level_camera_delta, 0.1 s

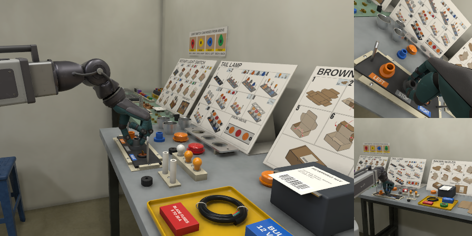R -114 249 754, 1 100 1, 93 -1 38, 16, tips 14 31 121, 23 62 123, 6 62 122, -8 29 64, -17 31 57. Base. Camera 282, 1 23 97, 100 -3 0

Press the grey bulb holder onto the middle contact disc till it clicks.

R500505499500500500485t501510497i500496499m500496498r500500499l500500501 B500500500
